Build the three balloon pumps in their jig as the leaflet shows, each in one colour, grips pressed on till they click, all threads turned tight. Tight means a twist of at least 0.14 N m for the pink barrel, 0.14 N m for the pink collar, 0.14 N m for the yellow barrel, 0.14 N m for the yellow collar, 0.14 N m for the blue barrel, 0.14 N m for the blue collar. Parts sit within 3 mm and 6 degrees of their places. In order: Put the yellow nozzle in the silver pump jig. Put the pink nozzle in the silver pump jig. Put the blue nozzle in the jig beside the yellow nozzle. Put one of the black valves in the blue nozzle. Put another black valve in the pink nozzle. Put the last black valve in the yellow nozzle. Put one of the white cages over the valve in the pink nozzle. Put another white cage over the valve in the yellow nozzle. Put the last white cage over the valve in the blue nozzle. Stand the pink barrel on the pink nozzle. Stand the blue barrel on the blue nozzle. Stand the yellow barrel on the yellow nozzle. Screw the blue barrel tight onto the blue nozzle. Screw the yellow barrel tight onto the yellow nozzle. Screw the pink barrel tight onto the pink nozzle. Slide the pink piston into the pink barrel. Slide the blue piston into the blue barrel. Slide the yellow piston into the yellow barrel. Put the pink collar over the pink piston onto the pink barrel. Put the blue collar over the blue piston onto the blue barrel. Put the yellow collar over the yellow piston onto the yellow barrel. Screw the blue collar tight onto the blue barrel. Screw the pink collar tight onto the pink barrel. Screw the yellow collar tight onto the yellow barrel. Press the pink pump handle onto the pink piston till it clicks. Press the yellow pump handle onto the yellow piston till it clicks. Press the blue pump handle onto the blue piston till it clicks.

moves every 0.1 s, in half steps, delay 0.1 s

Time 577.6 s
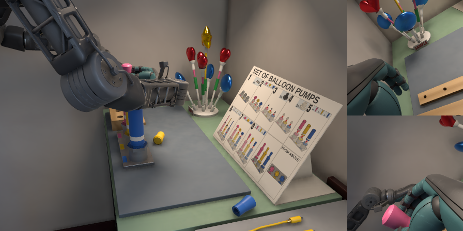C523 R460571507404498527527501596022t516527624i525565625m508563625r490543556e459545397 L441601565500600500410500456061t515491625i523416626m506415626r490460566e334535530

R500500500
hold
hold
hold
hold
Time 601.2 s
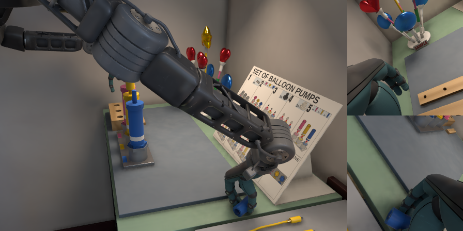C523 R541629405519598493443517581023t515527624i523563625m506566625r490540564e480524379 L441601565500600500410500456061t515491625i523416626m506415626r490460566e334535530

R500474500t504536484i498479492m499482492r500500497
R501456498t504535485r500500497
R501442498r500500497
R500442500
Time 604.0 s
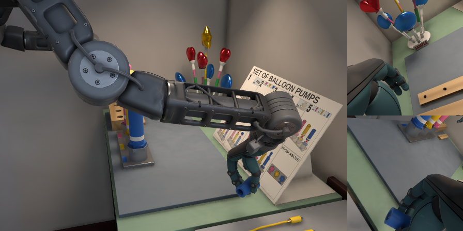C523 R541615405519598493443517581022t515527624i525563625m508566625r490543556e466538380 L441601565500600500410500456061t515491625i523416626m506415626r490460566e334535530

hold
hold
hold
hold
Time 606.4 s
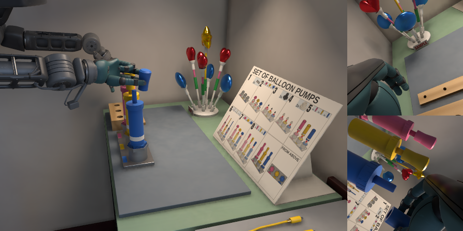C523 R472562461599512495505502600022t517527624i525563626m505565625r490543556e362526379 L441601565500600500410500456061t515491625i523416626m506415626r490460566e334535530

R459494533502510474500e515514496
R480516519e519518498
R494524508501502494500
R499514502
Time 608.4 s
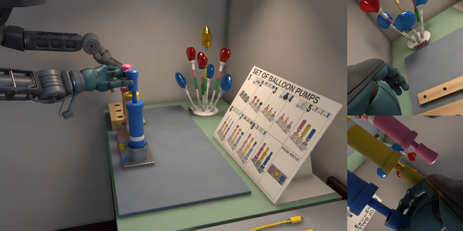C523 R466566465599499490510501599022t513526624i527561625m506566625r490543556e366530378 L441601565500600500410500456061t515491625i523416626m506415626r490460566e334535530

hold
R498492499t510542480i493479490
R496484500
R496486500
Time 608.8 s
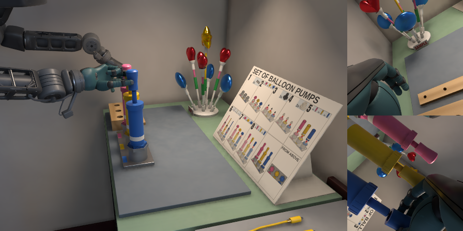C523 R466565465599499490510501599022t516526624i523562626m505565625r490543556e366529378 L441601565500600500410500456061t515491625i523416626m506415626r490460566e334535530

Rt505542480m500483492
hold
Rt499541480i500475490m501485493
R500500500
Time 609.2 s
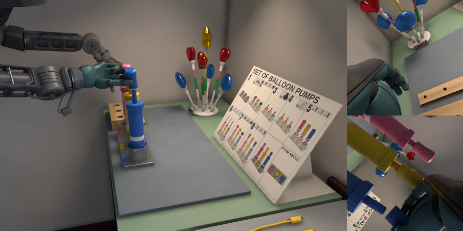C523 R466564465599499490510501599021t522527624i520564626m504562624r490543556e365528378 L441601565500600500410500456061t515491625i523416626m506415626r490460566e334535530

R500502500
R500506500t499541481
R500512500
R502512501i495476490m499481491
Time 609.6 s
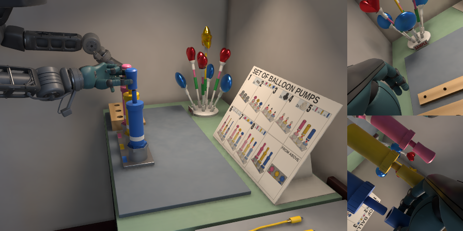C523 R465565465599499490510501599022t516527624i525563626m507565626r490543556e365529378 L441601565500600500410500456061t515491625i523416626m506415626r490460566e334535530

R503512499
R503512499498498499500
R500514500
R498498499500500500500t509540481i496478490m497479489
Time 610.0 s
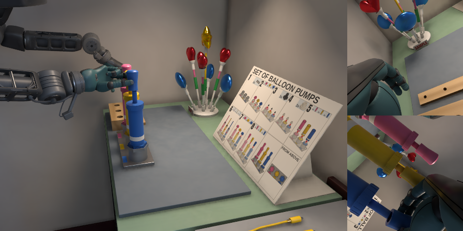C523 R466567465600498491509501600021t510528623i524562625m509566626r490543556e367530378 L441601565500600500410500456061t515491625i523416626m506415626r490460566e334535530

hold
hold
Rt511540481
hold
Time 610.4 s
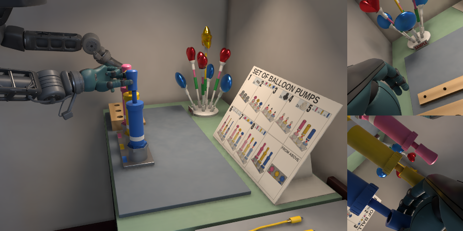C523 R466566465600499490510501600021t512527624i526561625m508566625r490543556e366530378 L441601565500600500410500456061t515491625i523416626m506415626r490460566e334535530

hold
R499492502
R499484502
R499484502t509541480m497480490
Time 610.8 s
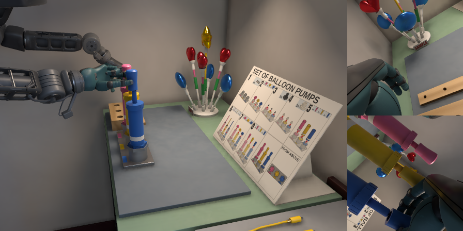C523 R466565465600499490510501600022t514527624i526562625m508566625r490543556e366529378 L441601565500600500410500456061t515491625i523416626m506415626r490460566e334535530

hold
hold
hold
R502504501502500501500
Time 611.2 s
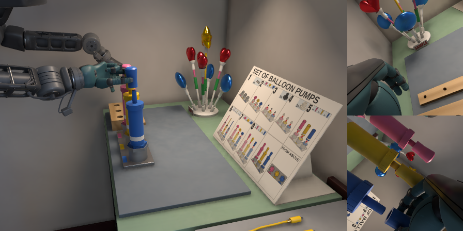C523 R466564465600499490510501600022t516527624i526562625m507565625r490543556e365529379 L441601565500600500410500456061t515491625i523416626m506415626r490460566e334535530

R502508501503498504500
R504510500505498504500
R504510500507498504500
R503510499505500503500
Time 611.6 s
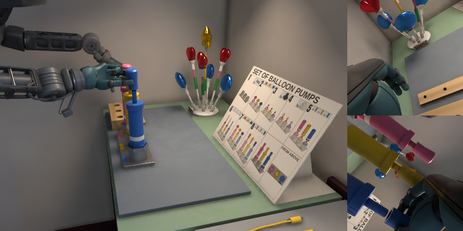C523 R466566465600501491509499600022t516527624i526562625m507565625r490543556e366529378 L441601565500600500410500456061t515491625i523416626m506415626r490460566e334535530

R500512500
R500512500
R500512500
R500512500i494476490m499481491
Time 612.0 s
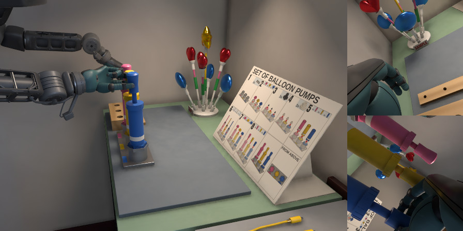C523 R466568465600502491509497600022t516527624i526562625m507565625r490543556e367530378 L441601565500600500410500456061t515491625i523416626m506415626r490460566e334535530

R500512500
R500512500
R500512500
R500512500
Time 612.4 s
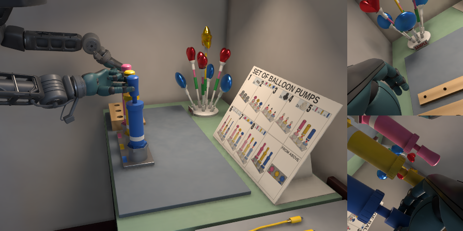C523 R466570465600502491509497600022t517527624i525563626m509565625r490543556e368531378 L441601565500600500410500456061t515491625i523416626m506415626r490460566e334535530

R500512500
R500510500
R500500500
hold
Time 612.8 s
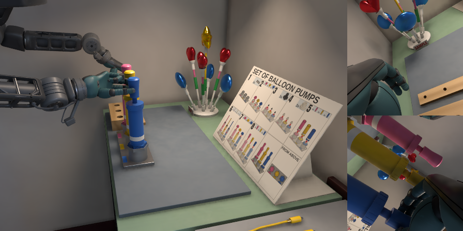C523 R467572465600502491509497600022t515527624i524562626m509565625r490543556e369532378 L441601565500600500410500456061t515491625i523416626m506415626r490460566e334535530

hold
hold
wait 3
R499504502
R499508502t509541480i495477490
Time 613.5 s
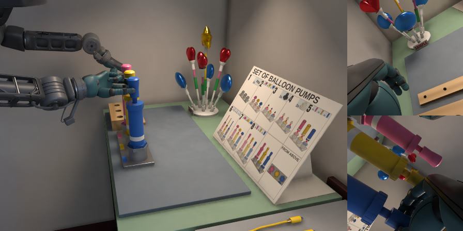C523 R467572465600502491509497600022t516527624i525562626m509565625r490543556e369532378 L441601565500600500410500456061t515491625i523416626m506415626r490460566e334535530

R499512502
R498516499
R498516499
R497518501
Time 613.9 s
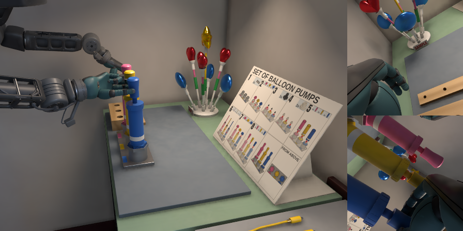C523 R467573465600501491509497600021t513527624i518563625m507564625r490543556e370533378 L441601565500600500410500456061t515491625i523416626m506415626r490460566e334535530

R497518501501498503500
R497516501
Rt509541481i503477491
hold
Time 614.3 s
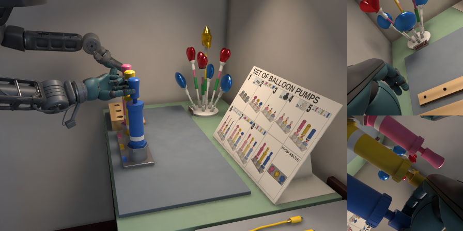C523 R467573465600501491509497600021t511527624i517563625m507565625r490543556e370533378 L442601565500600500410500456061t515491625i523416626m506415626r490460566e334535530

hold
R498500499500500500500
hold
hold
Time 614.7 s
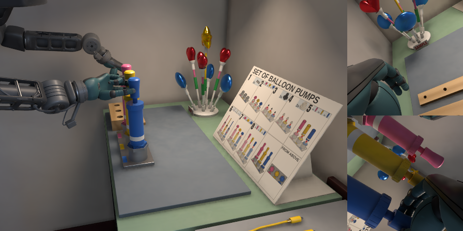C523 R467573465600501491509496600021t511527624i525562626m509565625r490543556e370533378 L442601565500600500410500456061t515491625i523416626m506415626r490460566e334535530

hold
hold
R500500500500500500500
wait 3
R500500500500500500500
hold
hold
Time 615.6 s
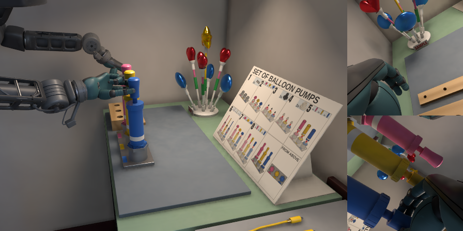C523 R467573465600501491509496599021t512527624i525562626m509565625r490543556e370533378 L441601565500600500410500456061t515491625i523416626m506415626r490460566e334535530

Rt507541481i495479491
Rt505534486i496483493m497484493
Rt502514497i498493498m498494498
Rt500499500i501501500m500501500
Rt501497500i501503500m501503500
Rt501496500i501505500m501504500
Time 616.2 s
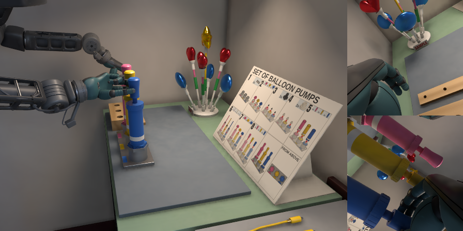C523 R467573465600501491509496599025t511525624i525564626m509566625r490543556e370533378 L441601565500600500410500456061t515491625i523416626m506415626r490460566e334535530

Rt502490500i500514500m500512500r500498504
Rt503492500i499512500m498509500r500499505
Rt503496500i498507500m498505500r500499505
Rm498500500r500499506
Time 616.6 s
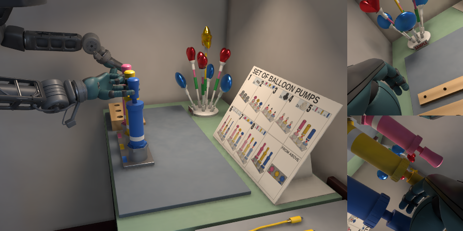C523 R467573465600501491509496599045t514516624i525577626m508577625r490541560e370533378 L441601565500600500410500456061t515491625i523416626m506415626r490460566e334535530

Rt501501500r500499505
R497500501
R479502503497500501500r500500502
R454506504496500503500e488484488
